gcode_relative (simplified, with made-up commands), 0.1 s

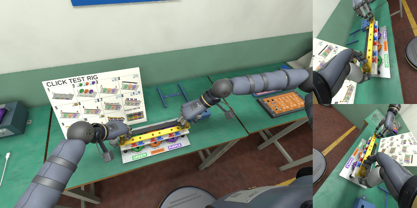R 434 12 135, 0 0 -100, 1 100 0, 36, tips 15 21 124, 24 72 126, 6 72 125, -10 40 66, -22 39 60. L 435 314 133, 0 0 -100, -47 88 0, 36, tips 15 -22 125, 24 -72 125, 6 -72 125, -10 -40 66, -21 -39 60. Base. Camera 149 280 742, 57 -21 -79, -29 -96 5

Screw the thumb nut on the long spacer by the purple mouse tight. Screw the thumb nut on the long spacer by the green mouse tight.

T2 G91 G1 X0.2 Y0.3 Z-0.2 A0.0 B0.0 C4.2 S34.8
